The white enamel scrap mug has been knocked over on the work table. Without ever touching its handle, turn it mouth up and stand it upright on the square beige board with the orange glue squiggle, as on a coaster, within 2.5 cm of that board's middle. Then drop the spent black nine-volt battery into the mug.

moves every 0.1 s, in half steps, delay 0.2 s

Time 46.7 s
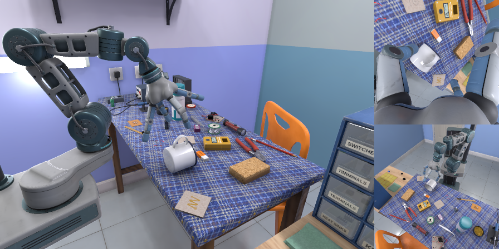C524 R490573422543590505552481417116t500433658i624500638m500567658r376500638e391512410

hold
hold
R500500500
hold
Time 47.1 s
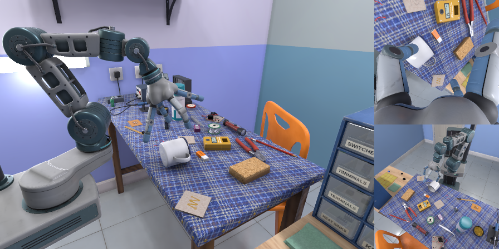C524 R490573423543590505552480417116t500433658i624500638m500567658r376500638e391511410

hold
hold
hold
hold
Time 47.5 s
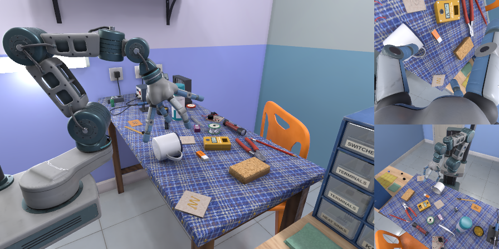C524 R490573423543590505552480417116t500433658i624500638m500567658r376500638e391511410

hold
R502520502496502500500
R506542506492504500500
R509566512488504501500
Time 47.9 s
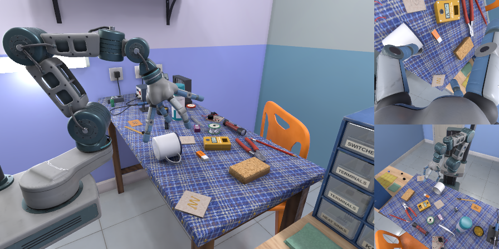C524 R490573423543590505552480417116t500433658i624500638m500567658r376500638e391511410

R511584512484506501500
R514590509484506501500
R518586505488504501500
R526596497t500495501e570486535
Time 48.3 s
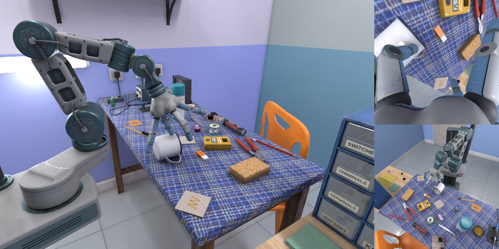C524 R493587425542590496549473417113t500435657i624500638m500567658r376500638e398507410

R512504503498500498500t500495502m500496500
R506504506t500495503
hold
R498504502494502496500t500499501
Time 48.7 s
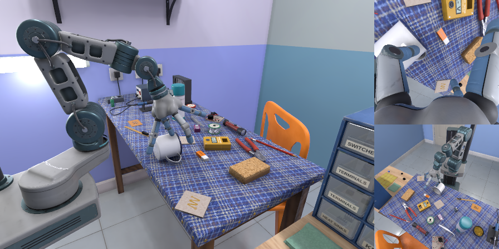C524 R493588426539592500551478417112t500435657i624500638m500566658r376500638e400507410

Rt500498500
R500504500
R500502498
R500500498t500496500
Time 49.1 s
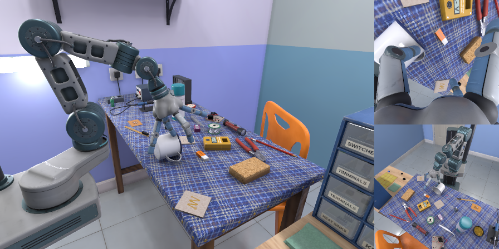C524 R493588426540591498550476417107t500438658i624500638m500564658r376500638e401506410

R500498500t500494499m500503500
R500488500t500492499m500504500
R498474500t500493499
R492462508500500500500t500498500
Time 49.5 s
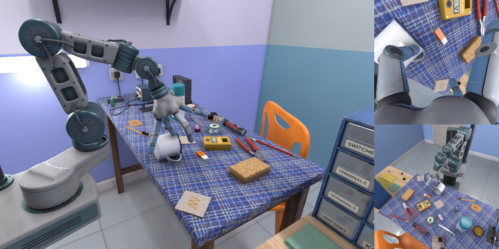C524 R493588426541591497550475417112t500434658i624500638m500565658r376500638e401506410

R483458523504502502500t500502500
R470470541506504504500
R456486554508506506500
R455498556510506508500
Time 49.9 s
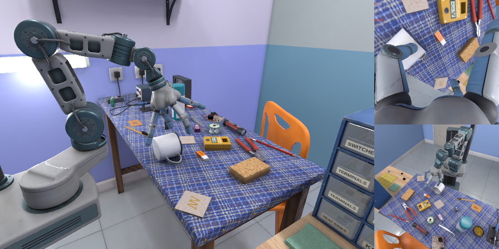C524 R491580429540592498549477416117t500431657i624500638m500567658r376500638e398507409

R460502550508504506500
R472502537506502506500
R479502527504502504500
R489500515
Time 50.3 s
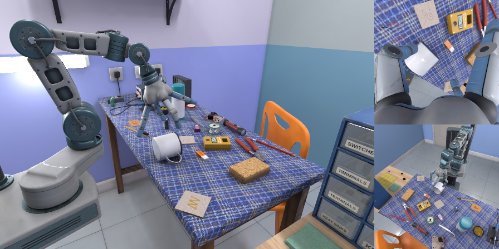C524 R482580440536593502547484413117t500432657i624500638m500567658r376500638e395507408

R496500504502500500500
hold
hold
hold
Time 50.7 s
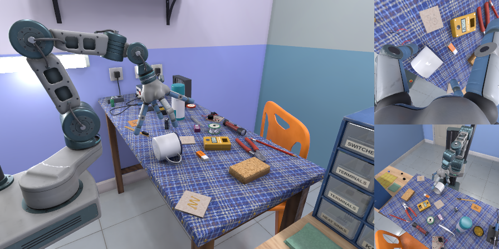C524 R480580443535593504547486413117t500432657i624500638m500567658r376500638e394507408

R502516500498500502500
R504536500496502502500
R506558500494502504500
R506570498494502504500
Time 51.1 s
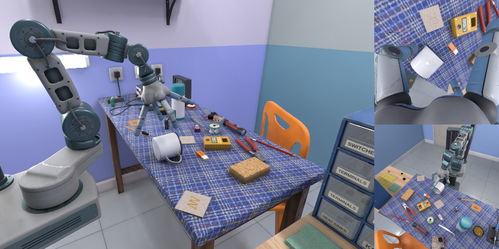C524 R480582443535594503547485413117t500432657i624500638m500567658r376500638e395507408

R512574497496502504500
R514568499496502502500
R514556499
R512542499
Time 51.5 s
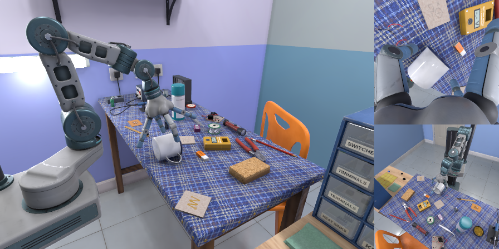C524 R482596442532595498545483412117t500432657i624500638m500567658r376500638e402505412

R512532497
R508524500
R504514500
hold
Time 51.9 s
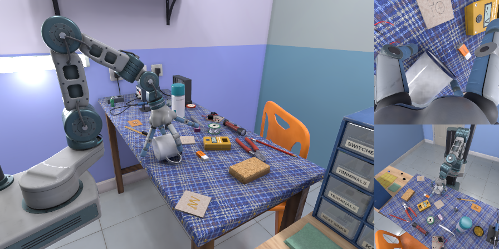C524 R485605442532595498545483412117t500432657i624500638m500567658r376500638e410504416

hold
hold
Rt500506500m500496500
hold
Rt500506500m500495500
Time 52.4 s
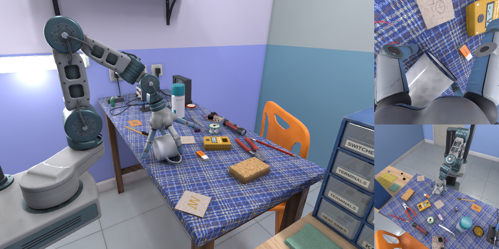C524 R485606442532595498545483413116t500432657i624500638m500567658r376500638e411504417

Rt500506500m500495500
Rt500506500m500495500
Rt500505500m500495500
Rt500505500m500495500
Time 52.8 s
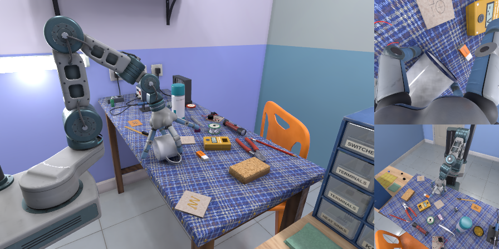C524 R485606442532595498545483413102t500441657i624500638m500562658r376500638e411504417

Rt500505500m500495500
Rt500505500m500495500
Rt500505500m500495500
Rt500501500m500498500
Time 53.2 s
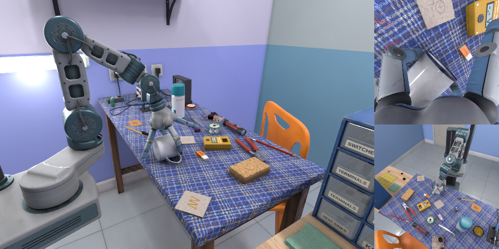C524 R485606442532595498545483413091t500447657i624500638m500556658r376500638e411504417

Rt500503500i498500502m500493499r502500502
Rt500504500i495500505m500492499r505500505
Rt500505499i493500506m500491499r507500506
R496494498502500500500i493500506r507500506
R488482493504500502500t500505499i494500505r506500505e474498495
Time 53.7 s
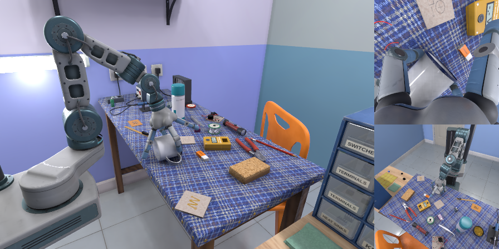C524 R485606442532595498545483413088t500448658i621500641m500555657r379500641e411504417

R481474489506500504500i495500504r505500504e460498494
R477472487508500504500e456500494
R475474485508500504500e454502494
R473474483508500506500e454504496
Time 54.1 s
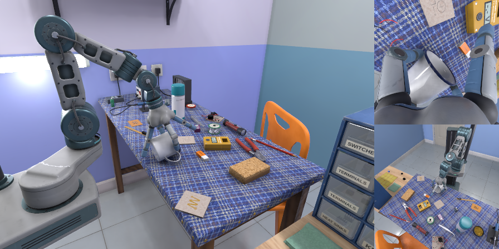C524 R482603441530595501545487412088t500448657i614500647m500555658r386500646e407504416

R471476483508500506500e456506500
R473480483508500506500e458506504
R473478483508500504500e460504506
R475468485508500504500e462504508
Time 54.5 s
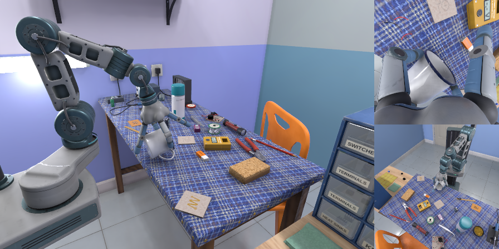C524 R476597438528596507546494411088t500448657i613500647m500555658r386500647e396505415

R479466487506500504500e468504507
R486470491
R492480492502500502500
R496490496
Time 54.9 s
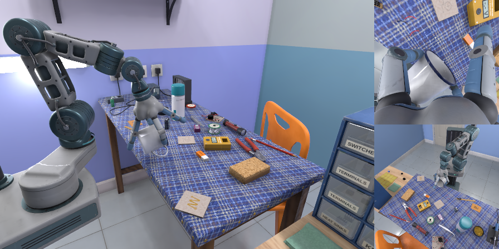C524 R471591435526596513546499411088t500448657i613500647m500555658r386500647e388506416

R500498498500500502500
hold
hold
R512500491500506498500
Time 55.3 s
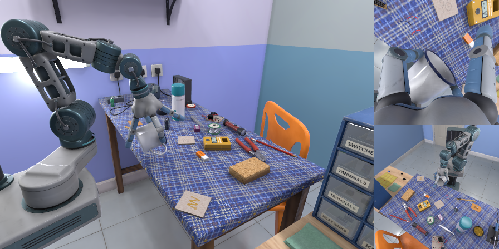C524 R471590434525596513546500411088t500448657i613500647m500555658r386500647e386506417

R525500481500512498500
R539502468500516496500
R548504460500520494500
R552506454500522492500
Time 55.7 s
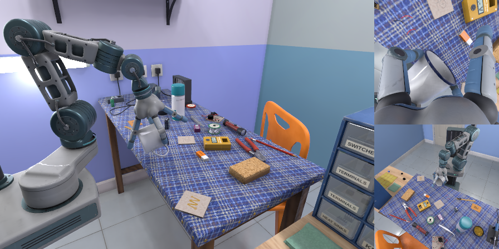C524 R474590432526596512541500409088t500448657i613500647m500555658r386500647e388506417

R554504453500524492500
R550504458500522492500
R544504464500520494500
R533502472500514496500
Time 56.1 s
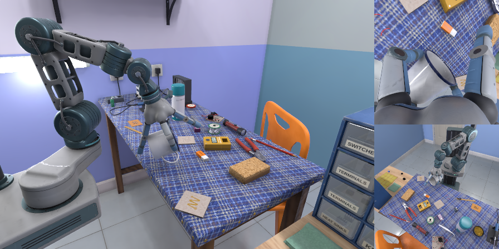C524 R485591422533594507526498403088t500448657i613500647m500555658r386500647e395505418

R521500481500510496500
R510500490
hold
hold
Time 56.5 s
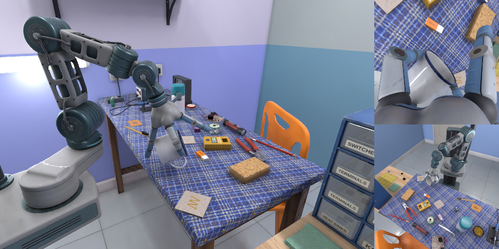C524 R492591417536593504516498401088t500448657i613500647m500555658r386500647e401505418

hold
Rr498500498
hold
Rr497500497
Rr497500497
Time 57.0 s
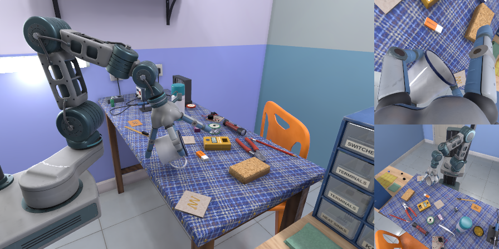C524 R492591416537593504516497401088t500448657i613500647m500555658r386500646e401505418

Rr499500500
Rr501500501
Rr501500501
hold
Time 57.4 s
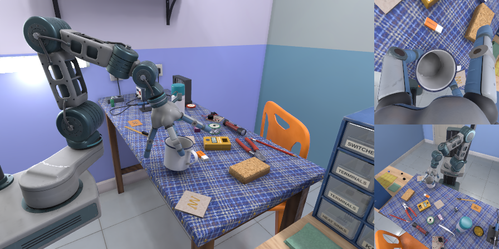C524 R492592416537593504516497401088t500448657i613500647m500555658r383500644e401505418

hold
R503498486500506498500
R510498467500512498500
R515496445500520498500
